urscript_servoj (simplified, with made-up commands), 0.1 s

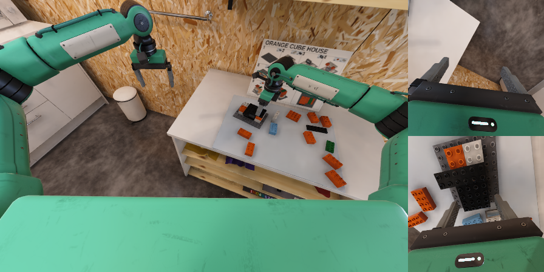R joints 81 47 -86 91 -97 87 -10, 641 -287 81, 1 0 -100, 80 -59 1, 76. L joints 96 39 -86 94 95 -98 55, 620 199 235, 0 0 -100, 0 100 0, 110. Torso joints 555. Base. Camera 128 1 574, 57 1 -82, 1 -100 0
right: servoj([1.4163, 0.8174, -1.5061, 1.5837, -1.6860, 1.5174, -0.1683])
right: rq_move(79)
left: servoj([1.6833, 0.6867, -1.4941, 1.6386, 1.6663, -1.7109, 0.9623])
left: rq_move(0)
set_torso([0.555])
set_base([0.000, 0.000, 0.0000])

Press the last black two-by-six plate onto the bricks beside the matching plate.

right: servoj([1.4168, 0.9072, -1.4888, 1.6119, -1.6758, 1.5302, -0.0634])
right: rq_move(54)
set_base([0.000, 0.000, 0.0001])
